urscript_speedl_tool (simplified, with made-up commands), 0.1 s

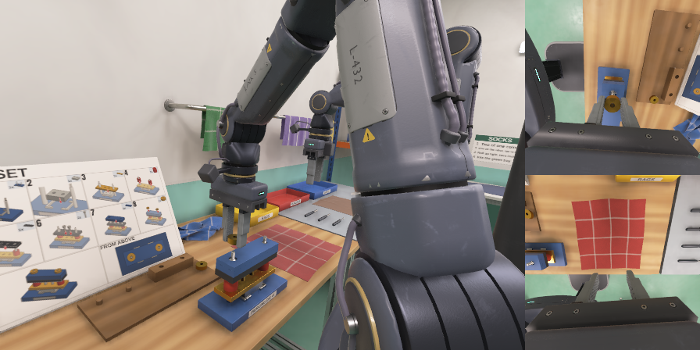R 172 165 806, 0 100 0, 53 1 85, 50. L -35 240 511, 0 100 0, -80 0 61, 27. Base. Camera 406, 2 20 98, 100 -9 0

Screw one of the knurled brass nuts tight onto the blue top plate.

right: speedl(in_tool([0.000, 0.000, 0.000, 0.00, 0.00, 0.00]), a=5)
right: rq_move(139)
left: speedl(in_tool([0.000, 0.002, 0.012, 0.00, 0.00, 0.00]), a=5)
left: rq_move(255)
set_base([0.000, 0.000, 0.00])
